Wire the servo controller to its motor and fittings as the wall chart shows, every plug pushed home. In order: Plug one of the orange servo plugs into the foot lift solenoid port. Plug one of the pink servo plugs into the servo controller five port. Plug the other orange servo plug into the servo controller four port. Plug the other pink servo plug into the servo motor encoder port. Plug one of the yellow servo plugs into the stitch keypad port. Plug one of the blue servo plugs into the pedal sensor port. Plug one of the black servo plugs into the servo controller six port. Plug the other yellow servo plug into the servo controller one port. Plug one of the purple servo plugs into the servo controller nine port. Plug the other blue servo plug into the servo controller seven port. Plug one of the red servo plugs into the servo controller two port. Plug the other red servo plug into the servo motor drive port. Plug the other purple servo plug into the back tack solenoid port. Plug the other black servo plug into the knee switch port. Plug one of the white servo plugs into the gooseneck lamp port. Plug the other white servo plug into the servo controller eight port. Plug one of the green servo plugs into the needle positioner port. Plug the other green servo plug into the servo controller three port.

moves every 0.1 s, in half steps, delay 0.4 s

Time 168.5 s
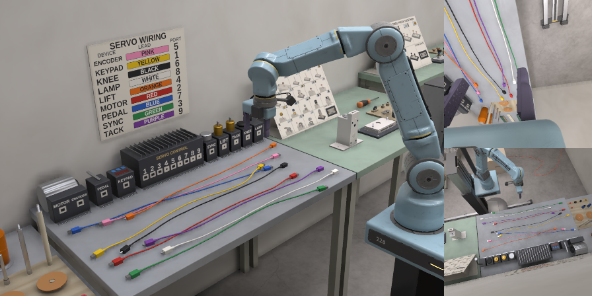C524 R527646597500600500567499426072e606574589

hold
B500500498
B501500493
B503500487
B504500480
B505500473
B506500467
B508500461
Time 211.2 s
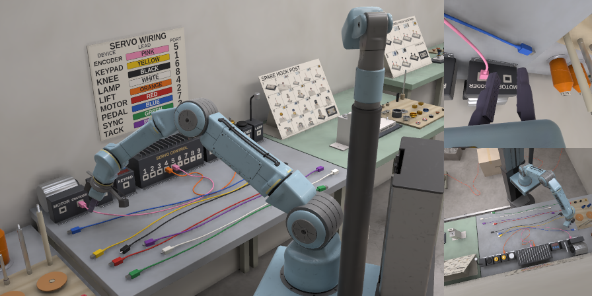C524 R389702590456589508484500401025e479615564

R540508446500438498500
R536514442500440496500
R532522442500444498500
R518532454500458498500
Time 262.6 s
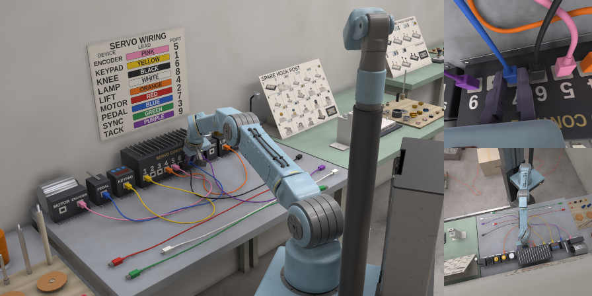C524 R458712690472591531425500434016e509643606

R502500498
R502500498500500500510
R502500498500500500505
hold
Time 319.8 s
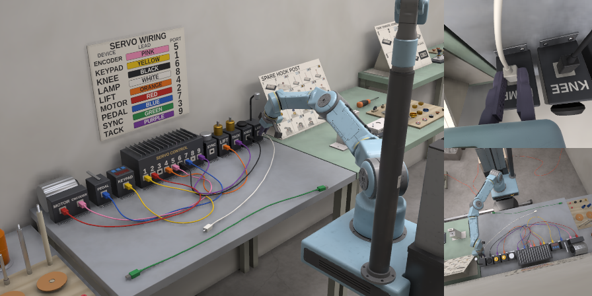C524 R533712757466587536425499434016e592650670

R506478486e524472498
R510460468500498500504
R504456440500490500500
R492466414498482500500
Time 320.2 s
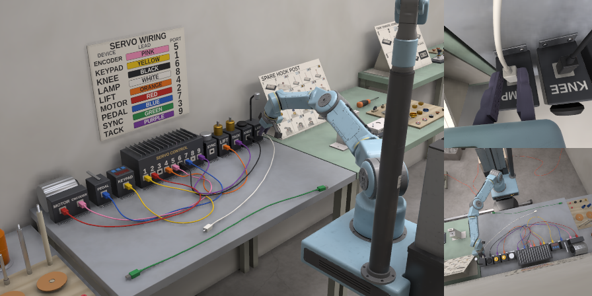C524 R533712756466587536425499434021e592650670

R479480398498476498500
R471490390498472498500
R465498386498470498500
R467500384498468498500e520462482
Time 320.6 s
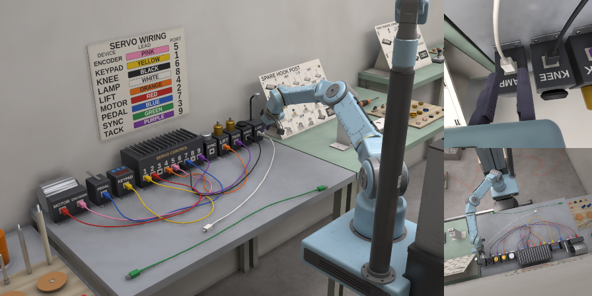C524 R534705749465587535427499431025e600639668

R465502382500464500500
R465502386500462500500
R465500384498462498500
R465500384498460498500
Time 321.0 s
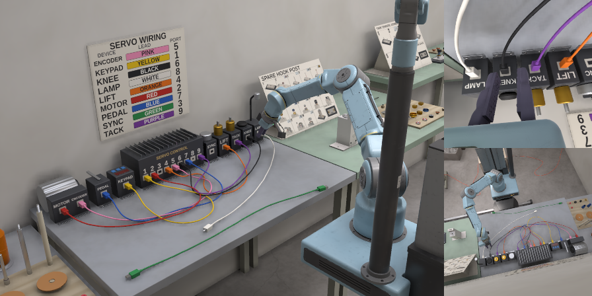C524 R529702726460588527442499418025e606624663

R465500384498460498500
R467502386500460498500
R467502386500458498500e486496498
R467500386500458498500e484502500
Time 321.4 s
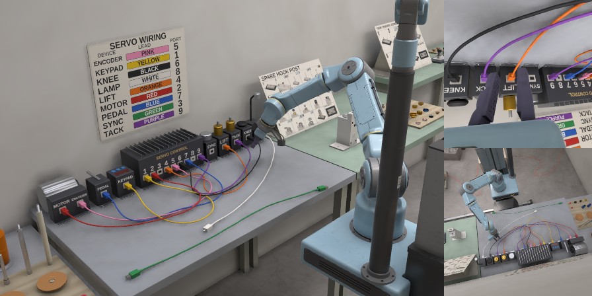C524 R521702700455588516466500406025e608618660

R467502388500460498500
R465500384500458498500
R465500386500458498500
R467500386500460498500
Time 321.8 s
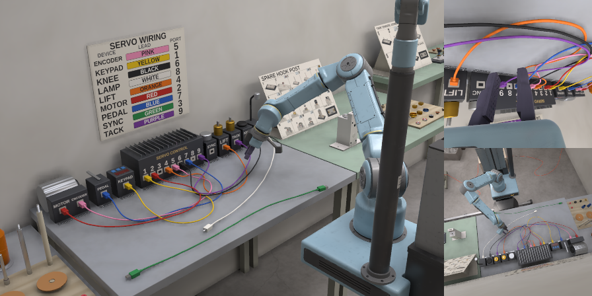C524 R514702675454589501497500400025e605614658

R467500386500462498500
R465500386500462498500e444506492
R465500388500464498500e440510490
R467502390500466498500e436506484
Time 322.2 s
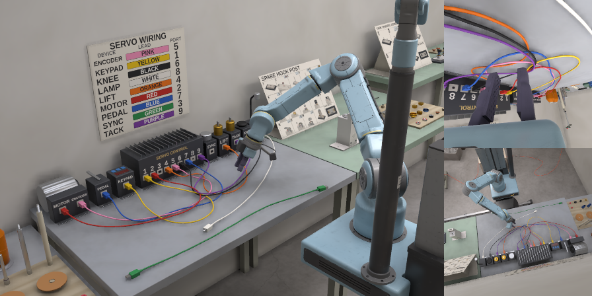C524 R507702650457589488528500404025e598614657

R467502388500468500500e430504476
R465502386500470500500e424504470
R465510398502474498500e424510470
R470520412502480498500
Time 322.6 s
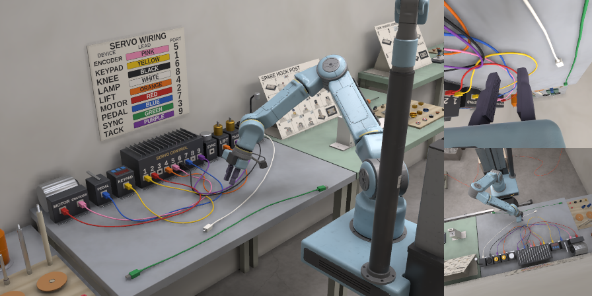C524 R500702628463590477551500414025e586614654

R476530438500486500500
R484534464500490500500
R490526484
hold
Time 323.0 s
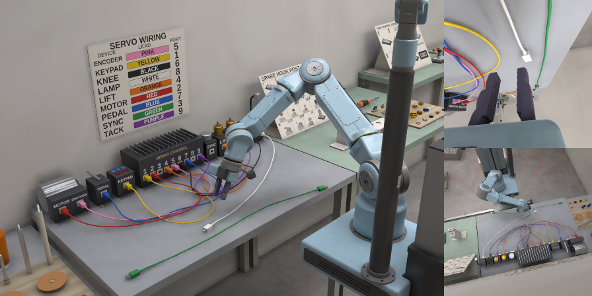C524 R493703604470590470570500429025e570616648

hold
hold
R492526492500492500500
R484550484500486500500
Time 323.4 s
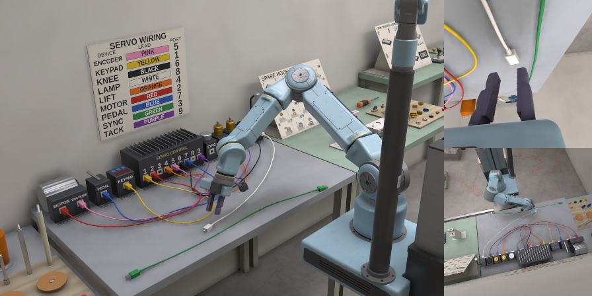C524 R488710592474591468577500436025e560619645

R484550484500490500500
R492534488
R496518494
R498506498
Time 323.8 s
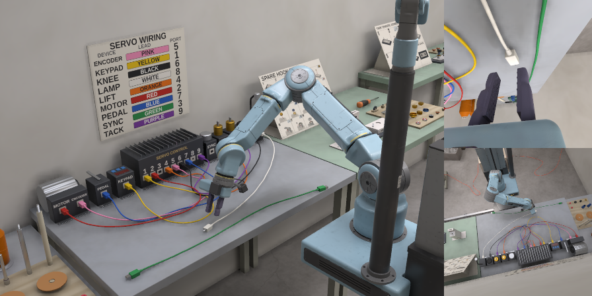C524 R487712591474591467579500438025e558621645

hold
R500500500500500500475
hold
hold
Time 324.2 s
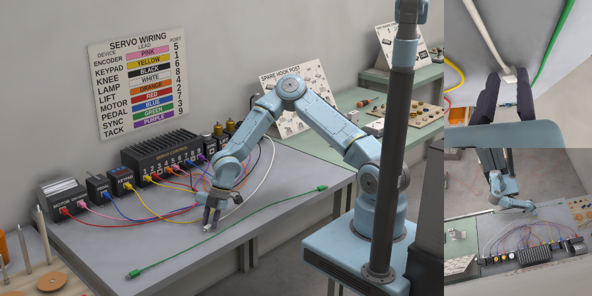C524 R485720588476591466581500442025e552627644

hold
hold
hold
hold
